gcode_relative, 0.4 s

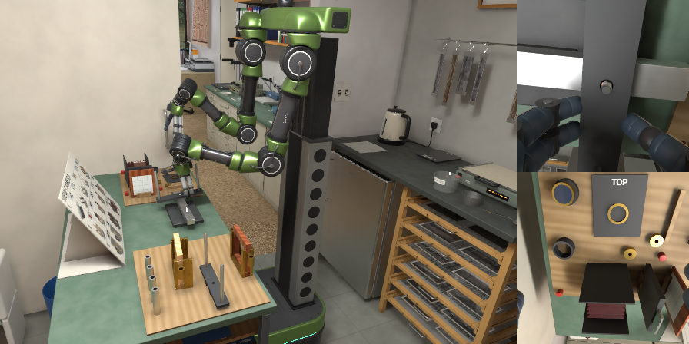R 435 -329 1108, 26 0 -97, -17 98 -5, 126, tips 0 -75 146, 12 74 147, -12 74 147. L 442 10 944, -13 3 -99, 1 -100 -3, 30, tips 0 23 145, 12 -23 146, -12 -23 146. Base. Camera 725 1378 1605, -37 -85 -38, -92 39 4

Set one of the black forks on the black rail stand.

T1 G91 G1 X-0.3 Y-0.2 Z0.1
T2 G91 G1 X-0.3 Y0.4 Z-6.4 A0.1 B-2.0 C0.0 S14.6
